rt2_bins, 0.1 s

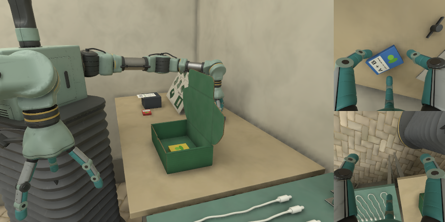R 376 -233 140, 0 0 -100, 0 100 0, 142, tips 0 -82 147, 71 41 147, -71 41 147. L 517 586 37, -1 0 -100, -100 -6 1, 87, tips 0 52 146, 45 -26 146, -45 -26 147. Base. Camera 756 -467 441, -41 84 -34, 90 43 -3

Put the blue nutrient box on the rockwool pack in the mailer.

0 128 128 128 128 128 128 1 128 128 128 128 128 128 128 128 128 128 128 125 128 128 128 97 128 128 128 128 128 128 128 128 128 128 128 128
